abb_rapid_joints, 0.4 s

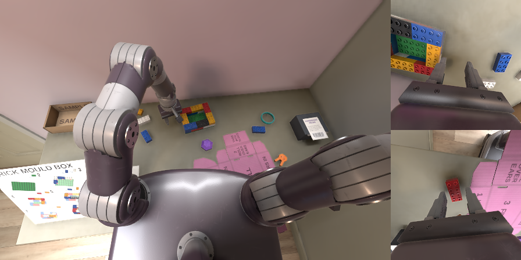R joints 74 28 51 102 -36 0 -62, 137 -447 54, 0 1 -100, -41 91 1, 46. L joints -11 42 31 86 1 20 32, 452 108 77, 1 -1 -100, -37 93 -1, 46. Torso joints 789. Base. Head 0 63. Camera 5 -3 844, 45 0 -89, 0 -100 0
T_ROB_R: MoveAbsJ [73.6,27.6,51.3,101.5,-36.3,-0.1,-61.8], vmax, fine, tool0;
T_ROB_R: g_MoveTo 46.2;
T_ROB_L: MoveAbsJ [-11.2,42.1,31.2,86.1,1.4,19.9,31.8], vmax, fine, tool0;
T_ROB_L: g_MoveTo 46.2;
Set_torso [788.6];
Set_base [0.0,0.0,0.0];
Set_head [-0.1,62.9];

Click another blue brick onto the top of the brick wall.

T_ROB_R: MoveAbsJ [73.6,27.7,51.3,101.5,-36.2,-0.1,-61.8], vmax, fine, tool0;
T_ROB_L: MoveAbsJ [2.3,36.3,36.3,94.8,1.3,12.4,26.3], vmax, fine, tool0;
Set_base [-0.1,0.1,0.0];
